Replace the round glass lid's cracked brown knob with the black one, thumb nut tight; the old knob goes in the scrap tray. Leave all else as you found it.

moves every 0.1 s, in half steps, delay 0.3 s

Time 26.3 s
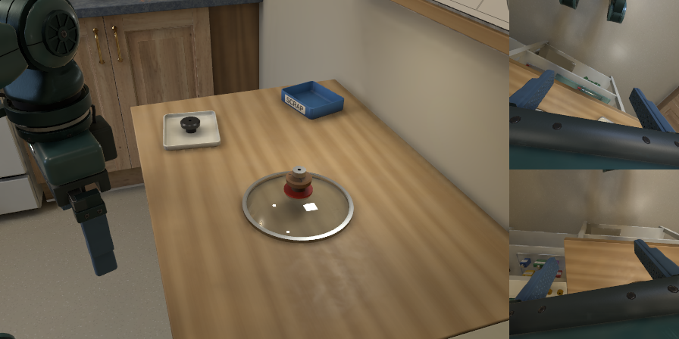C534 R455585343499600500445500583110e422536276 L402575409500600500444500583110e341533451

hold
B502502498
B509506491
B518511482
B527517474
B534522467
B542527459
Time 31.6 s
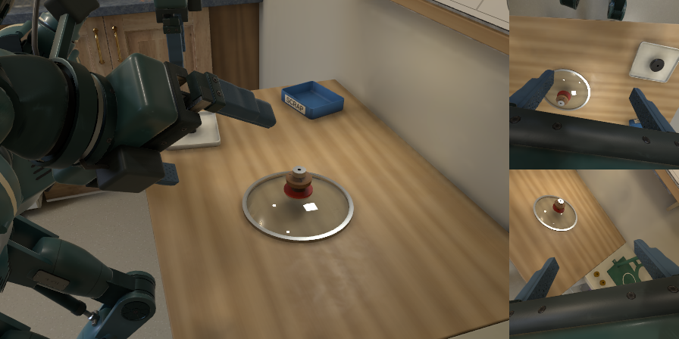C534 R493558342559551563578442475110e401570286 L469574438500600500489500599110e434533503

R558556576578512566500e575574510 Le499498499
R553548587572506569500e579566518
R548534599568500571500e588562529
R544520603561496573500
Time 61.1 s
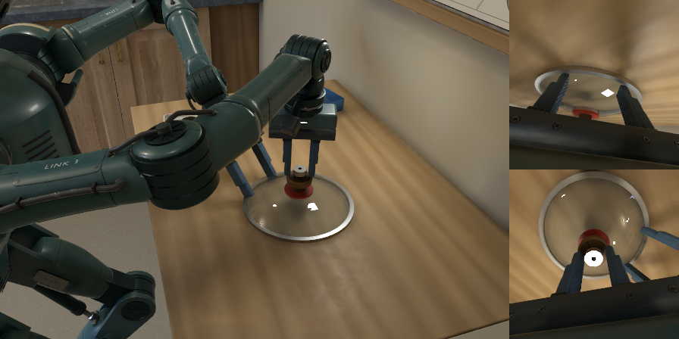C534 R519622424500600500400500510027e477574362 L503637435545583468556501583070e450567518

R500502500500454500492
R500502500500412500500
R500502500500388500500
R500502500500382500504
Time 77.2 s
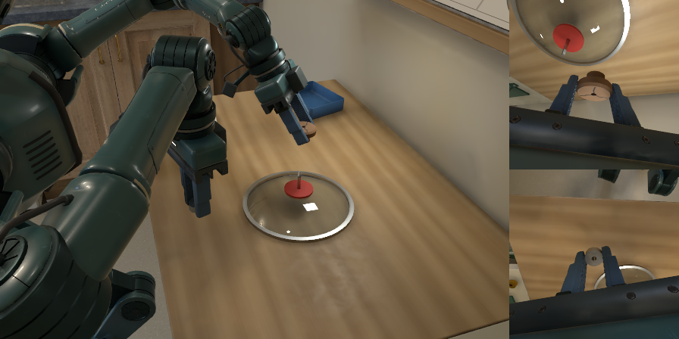C534 R478607382500600500446500584024e458571312 L525610440548586486529500596046e452556507

L520508608500476500500e473508541
L519508610500476500500e475506536
L519508610500478500500
L519508610500478500500
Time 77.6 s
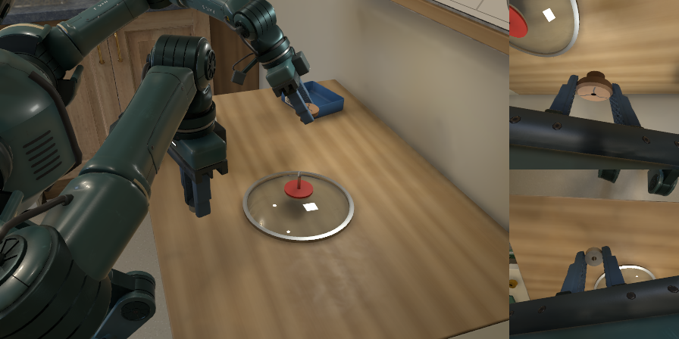C534 R478607382500600500446500584024e458570312 L528612460550586493515500599046e446559518

L520508608500476500500
L520508608500476500500
L519508610500478500500
L519508610500478500500e489510515
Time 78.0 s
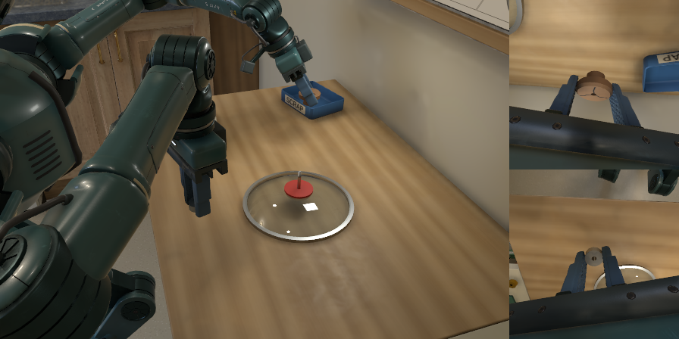C534 R478607382500600500446500584024e458570312 L532614486550587502496500600046e441562525

L518506607500476500500
L517506594501474499500
L513510583500474500500
L513528569500484500500
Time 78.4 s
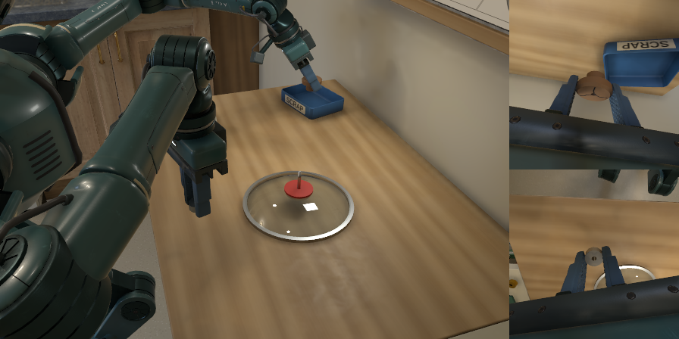C534 R478607382500600500446500584024e458571312 L536616509549587510480501598046e439565530

L512544558
L507546537
L502532515
L500516500
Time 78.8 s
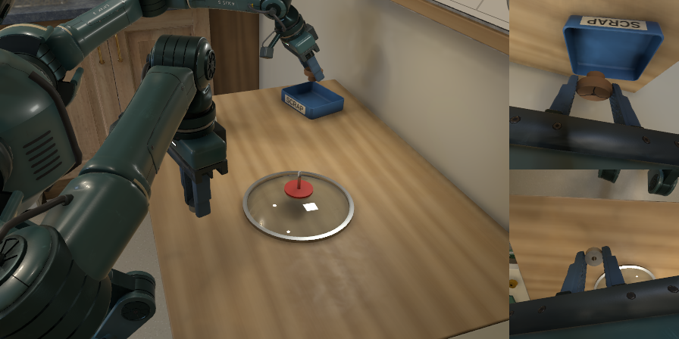C534 R478607382500600500446500584024e458571312 L539619527546587517464501593046e439568530

hold
hold
hold
hold
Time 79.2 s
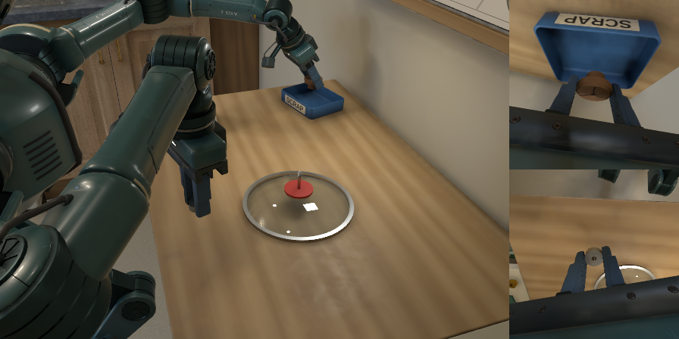C534 R478607382500600500446500584024e458571312 L540626532547587518464500593046e440572531

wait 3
L497510494
L494524492
L494540495
L497546497
L499540499
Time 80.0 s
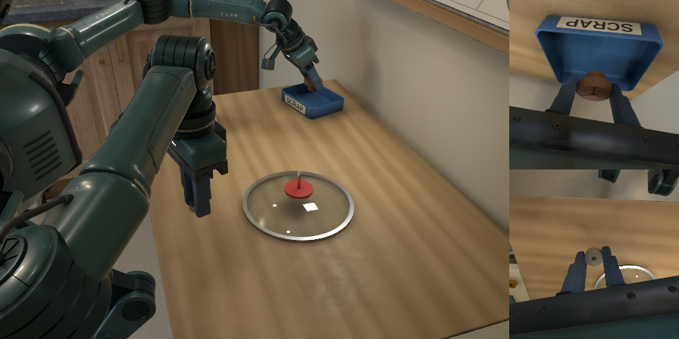C534 R478607382500600500446500584024e458571312 L539628531547587518464500593046e440572531

L500528500500498500513
L500514500
hold
L500500500
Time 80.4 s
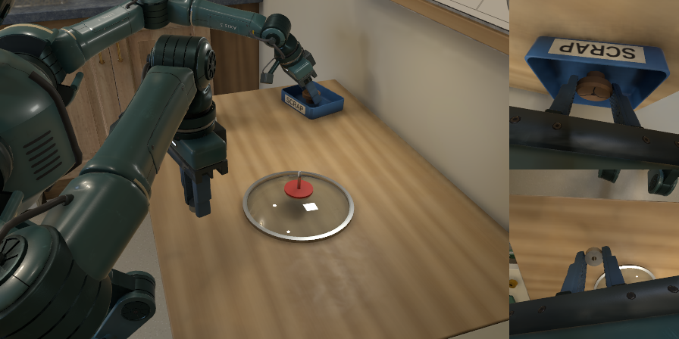C534 R478607382500600500446500584024e458571312 L539636530547587518464500593046e440575532

hold
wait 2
L500486500
L500468500
L496440499e490468499
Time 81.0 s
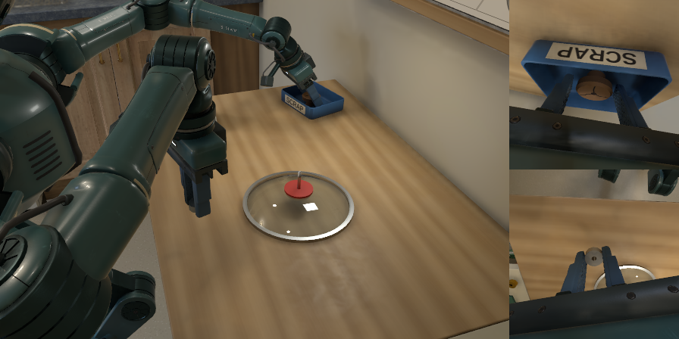C534 R478607382500600500446500584024e458571312 L539637530546587518464500593059e440575532

L488422495500500500508
L473432488500492500500
L455460483500482500500
L444484481500470500500
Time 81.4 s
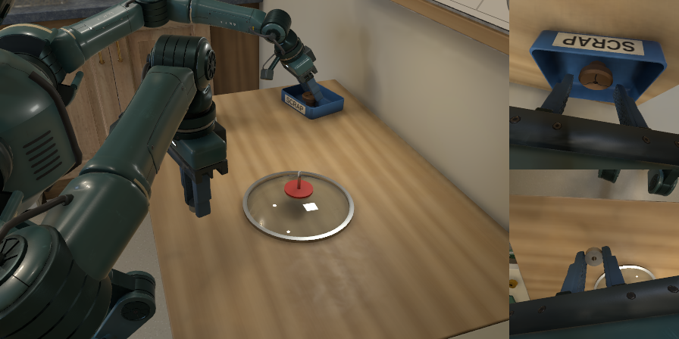C534 R479607382500600500446500584024e458570312 L538631530546587518464500593059e439572532

L438496478500464500500
L431504474500460500500
L425506472500460503500
L422504469499460501500
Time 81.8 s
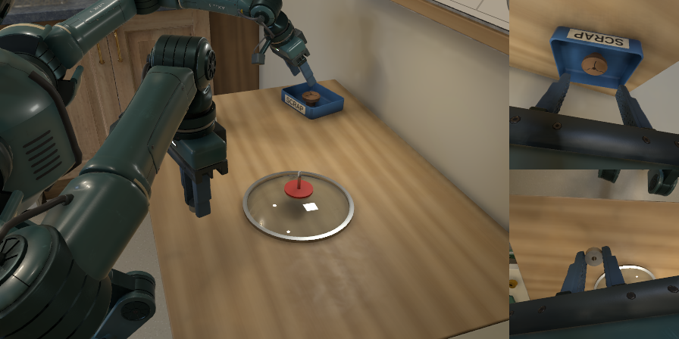C534 R478607382500600500446500584024e458570312 L530621527544586523453500588067e434566534

L421504468500460500500
L420506469500460500500e490484499
L420506469500460503500e493482496
L418504468499460501500e497486494
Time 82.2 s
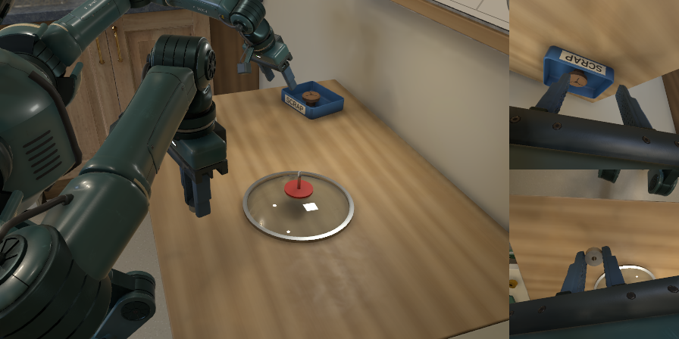C534 R478607382500600500446500584024e458570312 L515621521536586535430500571067e429563536

L417506467499458501500e498488496
L418506468499460501500e500488494
L419506466499460501500
L422504466499460501500
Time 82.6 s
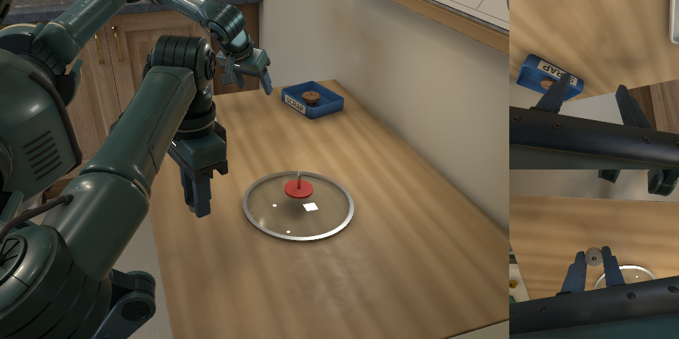C534 R478607382500600500446500584024e458571312 L499622514525586544413501549067e427560536

L427504468499458501500
L441504475500460503500
L451506479500466503500
L442514474499480501500
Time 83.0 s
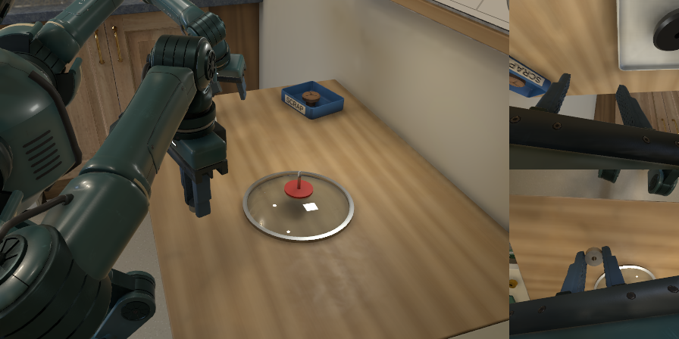C534 R478607382500600500446500584024e458570312 L482623507512586549402501522067e427558535

L429522467499492501500
L438522473e499496499
L461518483
L481510491
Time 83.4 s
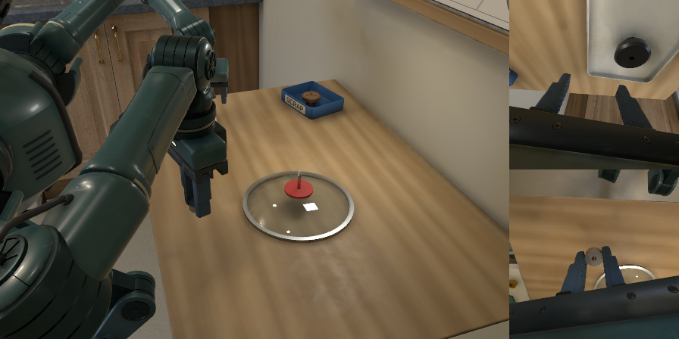C534 R479607382500600500446500584024e458570312 L470624502500586550400501499067e428557534

hold
hold
hold
L503508497500500500497
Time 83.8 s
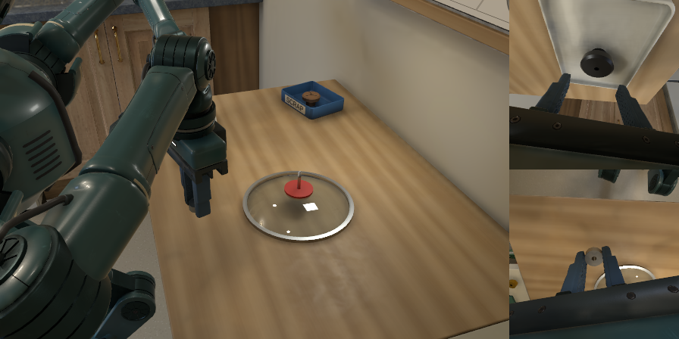C534 R478607382500600500446500584024e458570312 L461627498499586550400500498067e428557534

L503516494
L504530493
L503538494
L503536497
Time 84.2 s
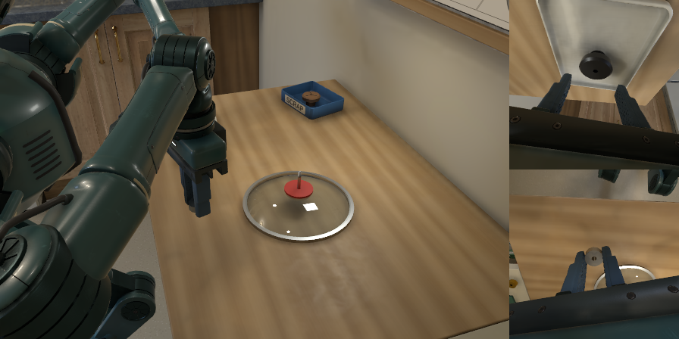C534 R478607382500600500446500584024e458570312 L461629497499587550400500498064e429557534

L500524500
L500512500
hold
hold
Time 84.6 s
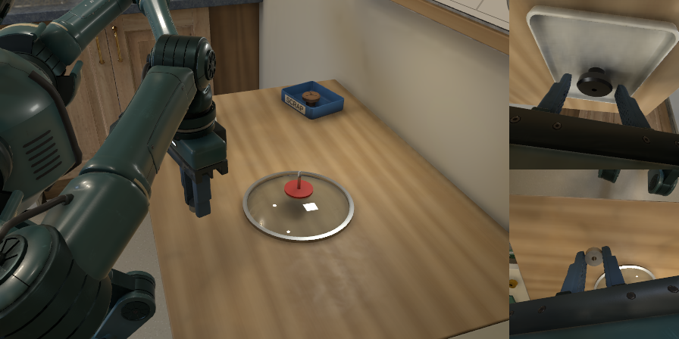C534 R478607382500600500446500584024e458570312 L461635496499586550400500498064e432560532

L500500500500500500476
hold
hold
hold
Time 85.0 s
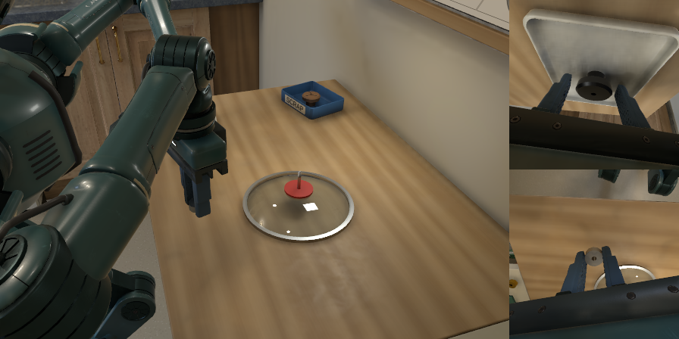C534 R478607382500600500446500584024e458570312 L461636496499587550400500498063e433560532

hold
hold
hold
L500500500500500500490
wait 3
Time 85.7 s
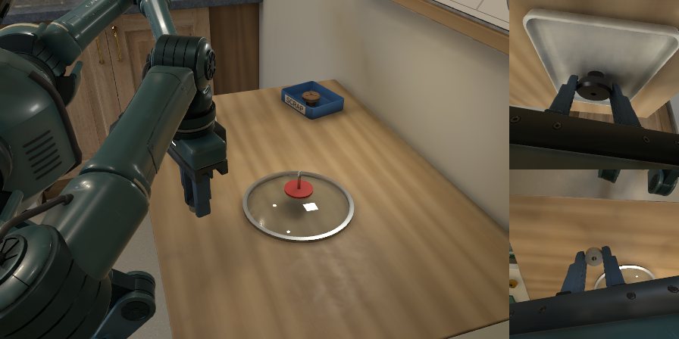C534 R478607382500600500446500584024e458570312 L461636496499587550400500498046e433560532

hold
L500488500500508500500
L503476500500518500500
L506458497500528500500
L508444494500534500500
L516436485500538500500e475470501
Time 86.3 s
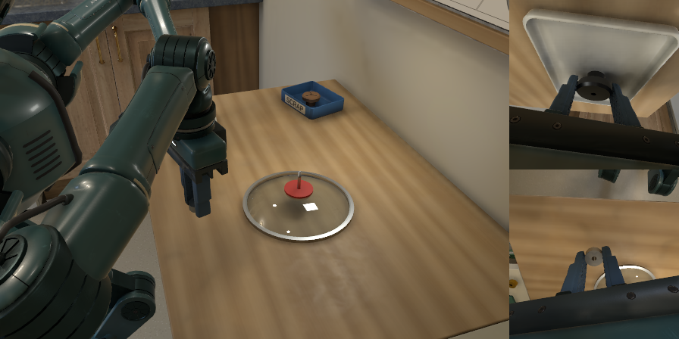C534 R479607382500600500446500584024e458570312 L461636496500587550400500500046e433560532

L524438474500538500500e484468494
L534448460500538500500e502472480
L542462452500540500500e516478474
L547476446500540500500e526482466
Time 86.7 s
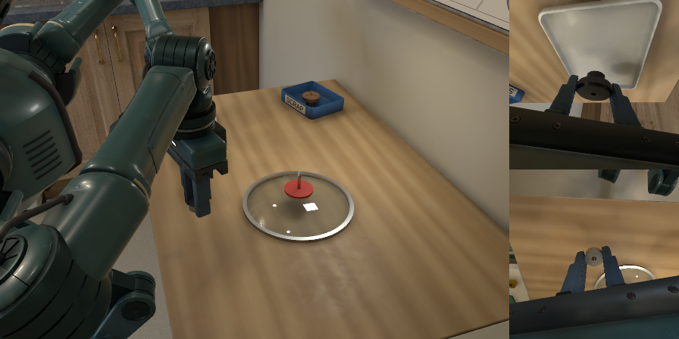C534 R478607382500600500446500584024e458570312 L463625495512587548403500523046e427556534

L550486443501538499500
L551494441501538499500
L551496438500540500500
L551496438500540500500
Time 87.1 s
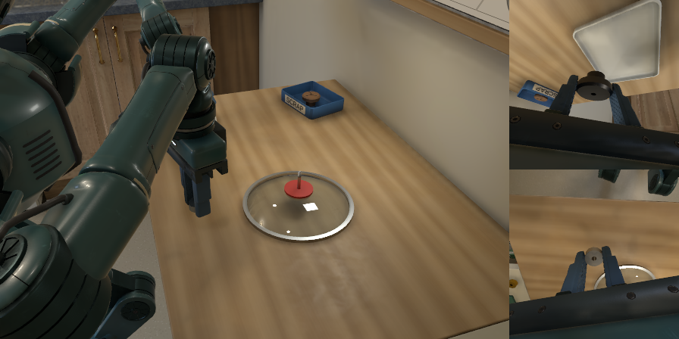C534 R478607382500600500446500584024e458570312 L472616485525587543413500550046e430551529

L551494438500540500500
L551494438499540499500
L550496437499540499500e524500471
L550496437500540500500e524500471
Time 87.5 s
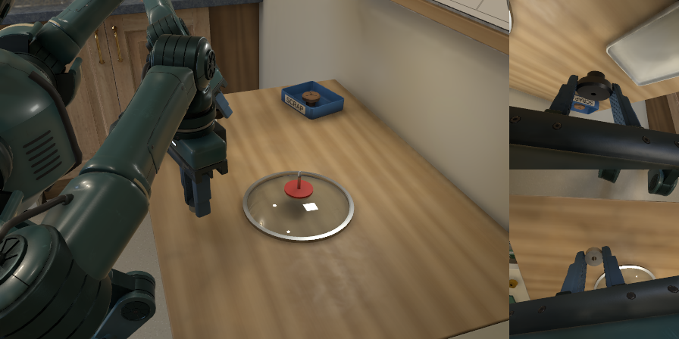C534 R478607382500600500446500584024e458570312 L483615473536586535431499572046e437550522

L550496437500540500500e524504471
L548496439499538499500
L548494439499540499500
L548494436500540500500
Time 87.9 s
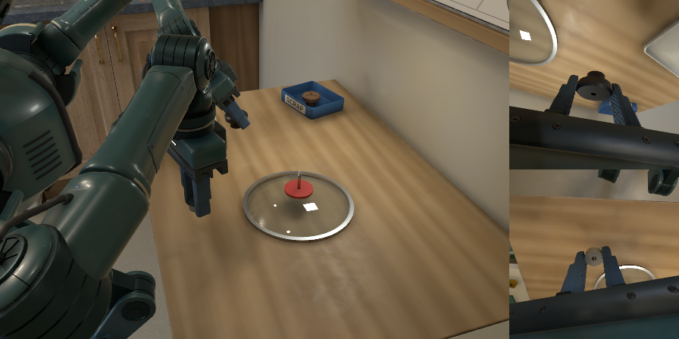C534 R478607382500600500446500584024e458570312 L492614462544586525451500587046e443550515

L547494437500538500500
L547496437500538500500
L547496437499540499500
L547498437499540499500
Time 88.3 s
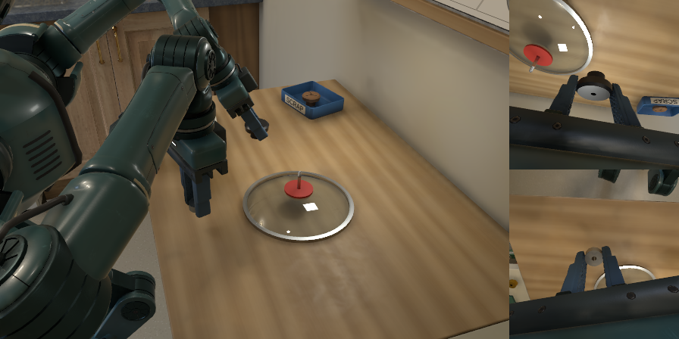C534 R478607382500600500446500584024e458570312 L504613447549587510481500598046e448552510

L546500439499540499500
L539504446500540500500
L531506455500538500500
L521506471500532500500
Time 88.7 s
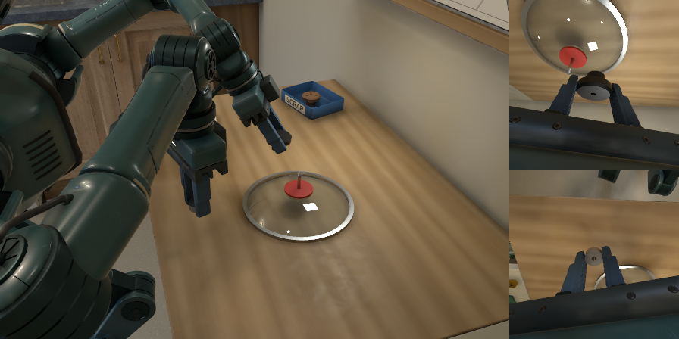C534 R478607382500600500446500584024e458570312 L514613434550587495509500600046e453556503

L513504480499524499500
hold
hold
L500500500
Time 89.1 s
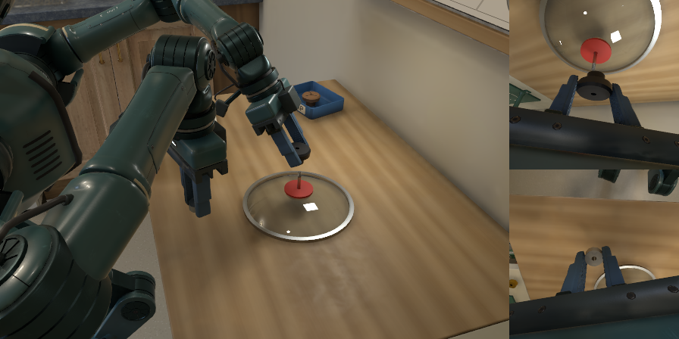C534 R478607382500600500446500584024e458570312 L521614425546587483535500594046e457562499

hold
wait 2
L500502500e499494499
L500506500
L500510500
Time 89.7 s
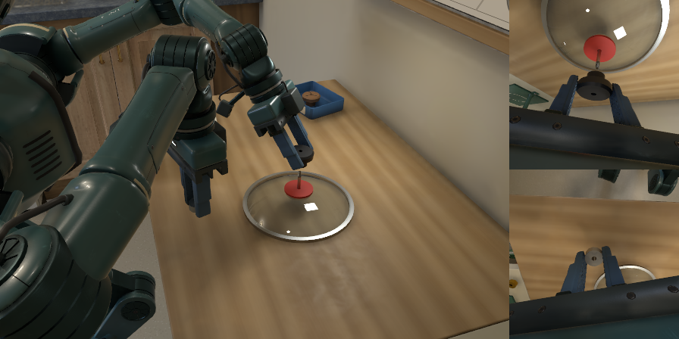C534 R478607382500600500446500584024e458570312 L522614423546586480540500592046e458563499

L500512500
L500512500
L500512500
L500512500
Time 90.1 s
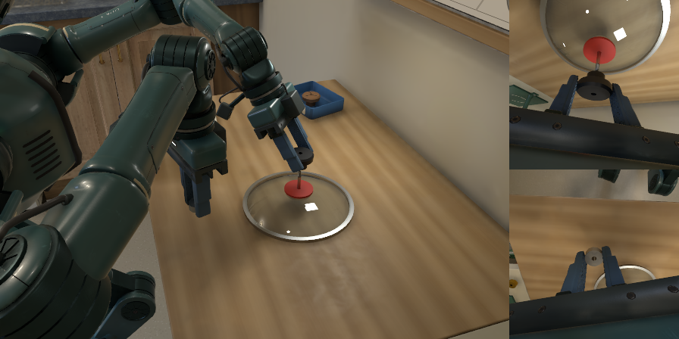C534 R478607382500600500446500584024e458570312 L522616423546586480540500592046e458562499

L500512500
L500512500
L500510500
L500506500
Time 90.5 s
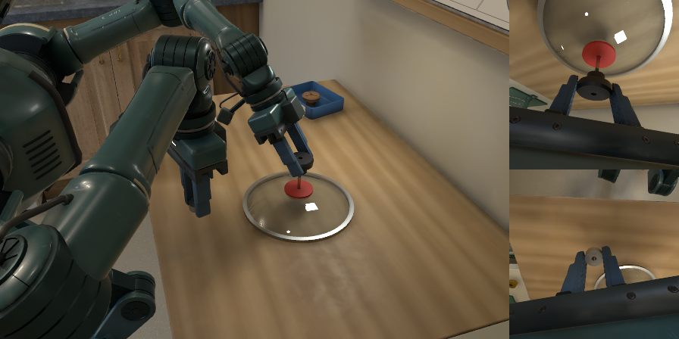C534 R478607382500600500446500584024e458570312 L522618423546586480540500592046e458563499

hold
hold
hold
L500510500
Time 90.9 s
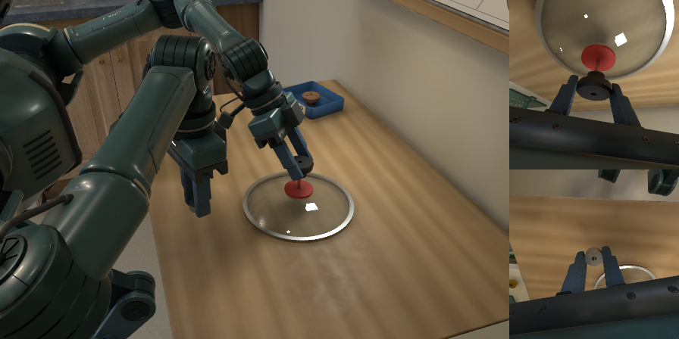C534 R478607382500600500446500584024e458570312 L522620423546586480540500592046e459564499

L500520500
L500530500
L500528500
L499526501
L499520501500500500524
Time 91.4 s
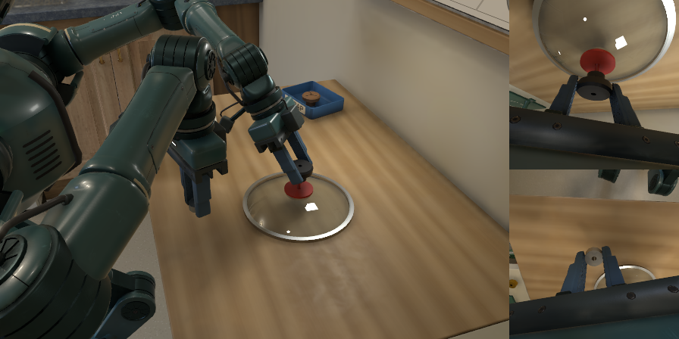C534 R478607382500600500446500584024e458570312 L522623423546586480540500592046e459565499

L501510501
hold
hold
hold
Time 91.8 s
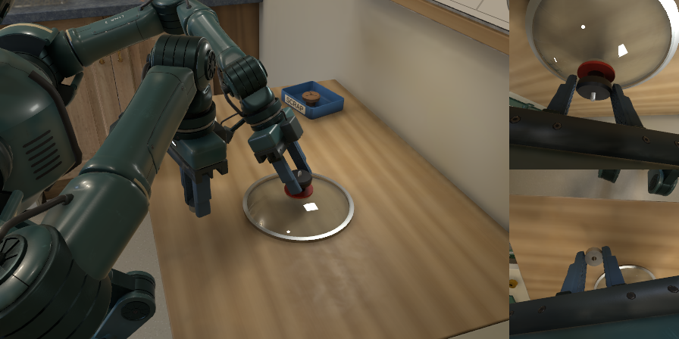C534 R478607382500600500446500584024e458570312 L521628423546586480540500592054e460568499

hold
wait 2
L489498503500502500500
R501500501 L476498511501504499500
R509500508 L456494522500506497500
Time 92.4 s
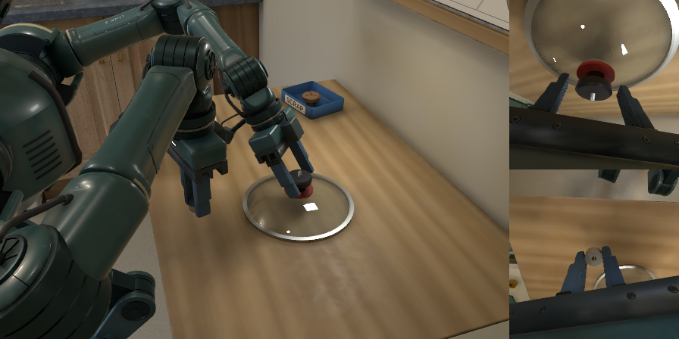C534 R478607382500600500446500584024e458570312 L522628424546586480540500592070e460568499

R519500520 L438494532499510499500
R537502540499498499500 L430500544498520496500
R555504556 L434512548497526494500
R568504568500496500500 L455532537498520496500e470514556
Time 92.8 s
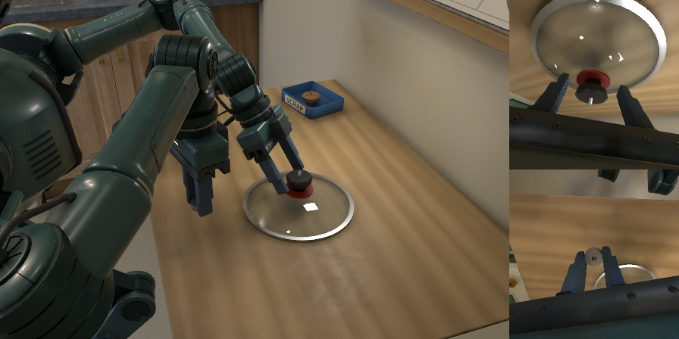C534 R480607383500600500446500584024e458570312 L515627426547586478543500590070e458567503

R575504575501496499500 L475548521499510499500
R577506576501496499500 L492544509
R577506576 L499532504
R577506579500496497500 L499524501
